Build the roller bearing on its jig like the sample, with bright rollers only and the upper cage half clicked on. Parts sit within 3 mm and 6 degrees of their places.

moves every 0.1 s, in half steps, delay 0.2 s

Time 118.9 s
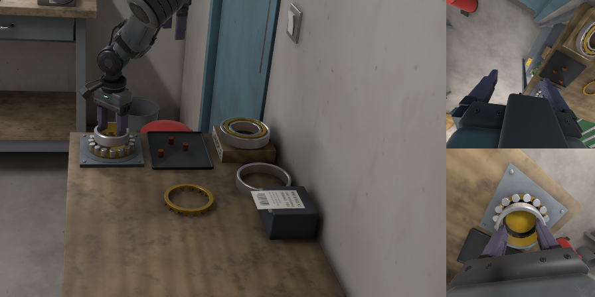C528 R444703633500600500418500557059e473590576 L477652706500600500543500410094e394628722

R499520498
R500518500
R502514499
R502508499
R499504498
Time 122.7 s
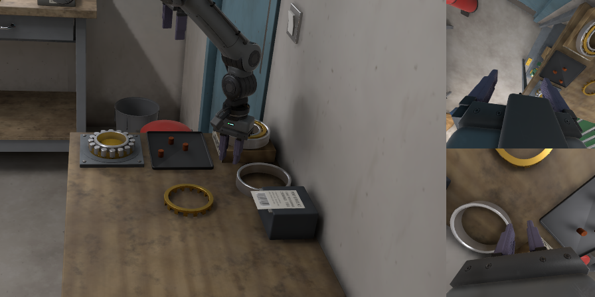C528 R529705613499600500407499537028e482583590 L477652706500600500543500410094e394628722

R507518497
R502512499
hold
hold
hold
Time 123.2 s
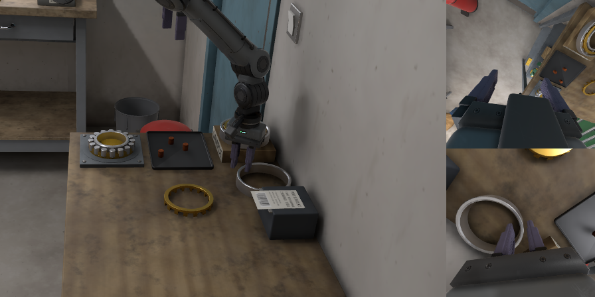C528 R533709612500600500406500533028e482586595 L477652707500600500543500410094e394628722

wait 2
R497516499500500500472
R497530499
R496522502
R500506500
hold
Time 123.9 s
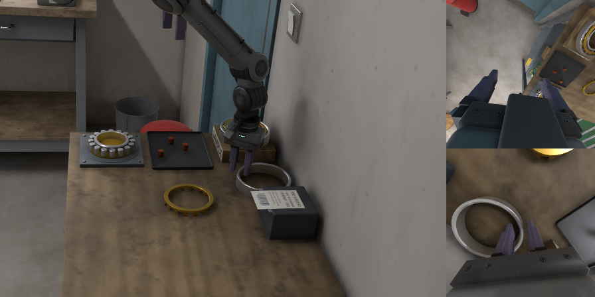C528 R532713612500600500406500533028e481590598 L477652707500600500543500410094e394628722

hold
hold
hold
R499498498499500498500
R499496498
R502486499498500496500
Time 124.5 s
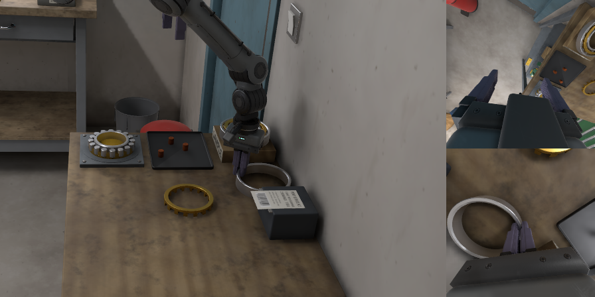C528 R533713612500600500406500533008e481590598 L477652707500600500543500410094e394628722

R503476501497500495500
R507470501
R504466500499500494500
R504476500
hold
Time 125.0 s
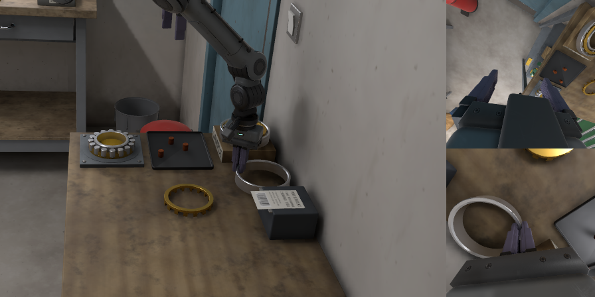C528 R532709612502600499406502533008e482585592 L477652707500600500543500410094e394628722

R503496501
R503496501498500496500
R504494498497500495500
hold
R504496500
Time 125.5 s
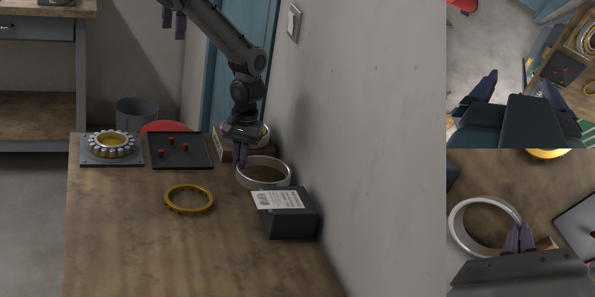C528 R532707612503600499406503533008e482584591 L477652707500600500543500410094e394628722

hold
R503494501498500496500
R502478499
R499460498
R482442504e504452456
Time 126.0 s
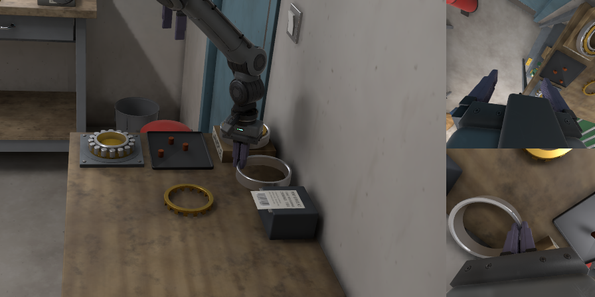C528 R532706612503600499406504533008e482583589 L477652707500600500543500410094e394628722

R457434511
R429448518
R407470523
R395488527
R398494528
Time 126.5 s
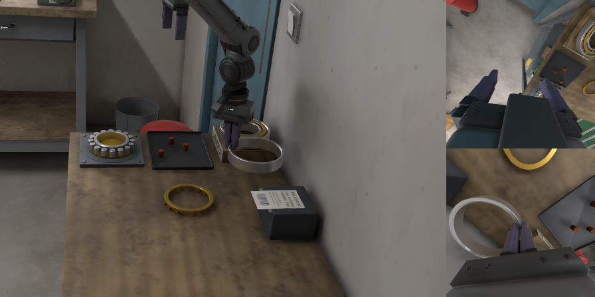C528 R523694614505600498406505533008e481573578 L477652706500600500543500410094e394628722

R397496526e492496482
R395498527e493502490
R397498526e492510493
R397498526500500500500e495512498
R397496526
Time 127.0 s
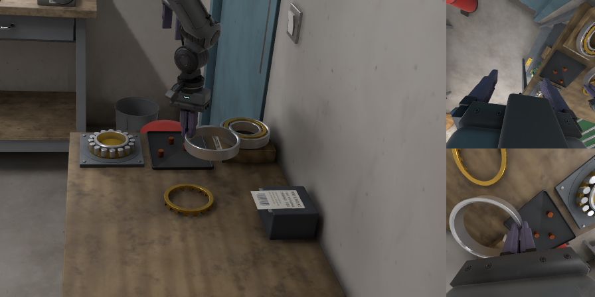C528 R494692622504600498406505533008e477572570 L477652707500600500543500410094e394628722

R398496528
R398498528
R395498527
R395496527e509532533
R397498526e511536543
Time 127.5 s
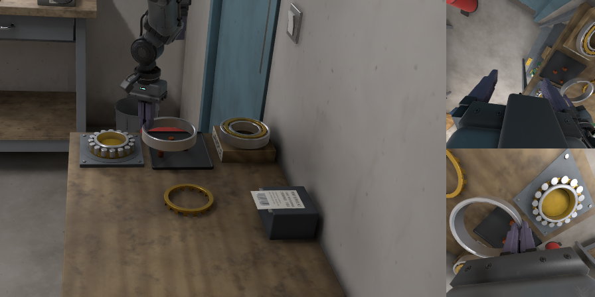C528 R465692629504600498406504533008e476577571 L477652707500600500543500410094e394628722

R399500525e509544553
R401506524500498500500
R420516522
R441526515
R470526507
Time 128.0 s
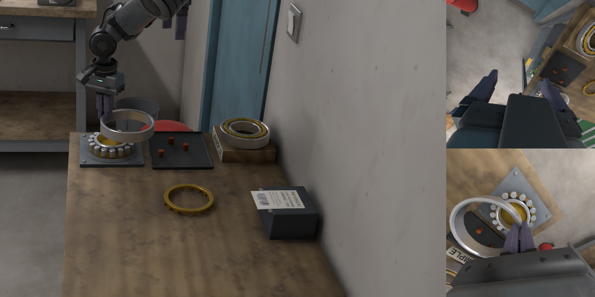C528 R436693637503600499406503533008e477589584 L477652707500600500543500410094e394628722

R491522500
R503516496
R501508497
R502500499
hold
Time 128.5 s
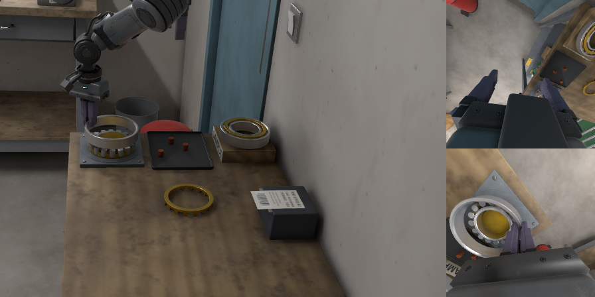C528 R428701639502600499405502533008e475597589 L477652706500600500543500410094e394628722

hold
hold
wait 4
R504498498
hold
hold
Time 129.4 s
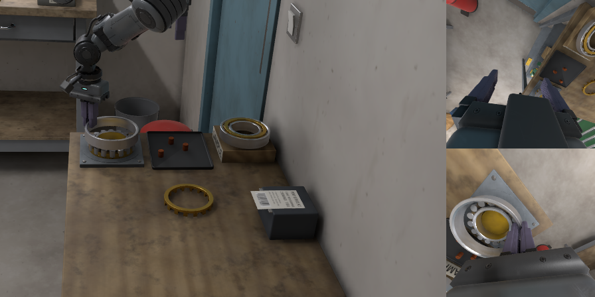C528 R428701639502600499406502533008e475597589 L477652707500600500543500410094e394628722

hold
R502500499496500495500
R503506496
R502512499497500495500
R503514496
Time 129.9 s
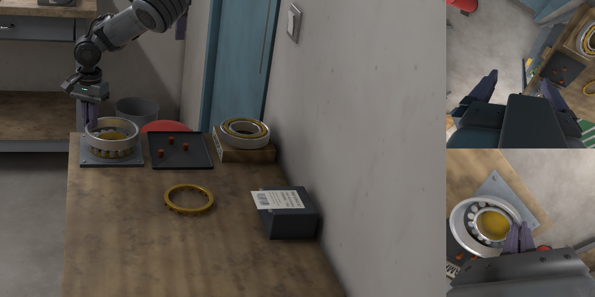C528 R428702639503600498406503533008e475597590 L477652706500600500543500410094e394628722

R502518499499500498500e501504502
R504520498500500500500
R503514496502502504500
R501506497503502505500
hold
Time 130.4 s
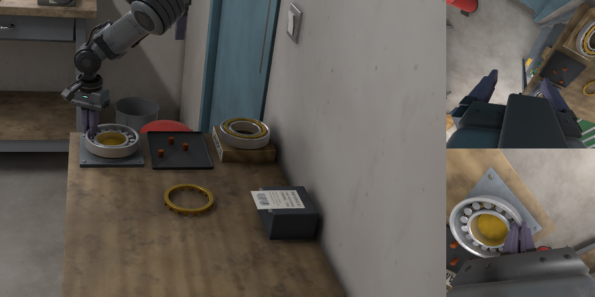C528 R428708639500600499406501533008e474599589 L477652707500600500543500410094e394628722

R501500497497500499500
hold
hold
hold
R501504497501500502510
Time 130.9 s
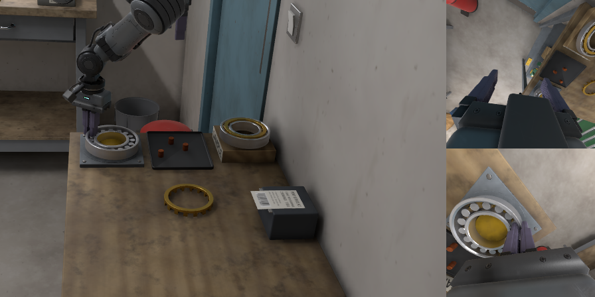C528 R428708639498600500406498533008e474598588 L477652707500600500543500410094e394628722

R501504497501500502507
hold
hold
R505506497497500499500
hold
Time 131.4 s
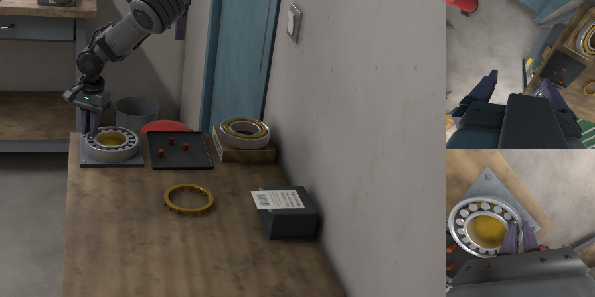C528 R428707639497600501406497533015e474597588 L477652707500600500543500410094e394628722

hold
hold
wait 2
R504482498500500500540e507490501
R510460493500500500540
R534464473500500500540
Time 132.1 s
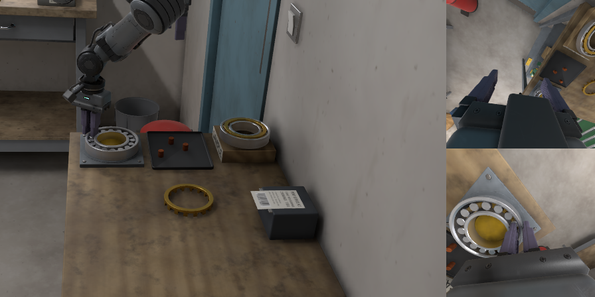C528 R428707639498600500406498533015e474598588 L477652707500600500543500410094e394628722

R560482450499500498540
R572496437499500498539
R575502438
R575504438e473462429
R577504438e472464436
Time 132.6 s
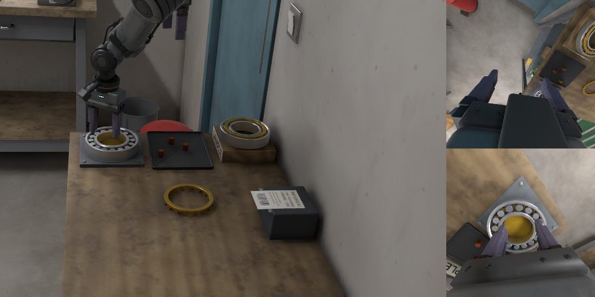C528 R444701626498600500406499533068e473585572 L477652706500600500543500410094e394628722

R576504436e479464450
R577504438e481468460
R577504438e482472466
R577504438e485476474
R575504438e487480477
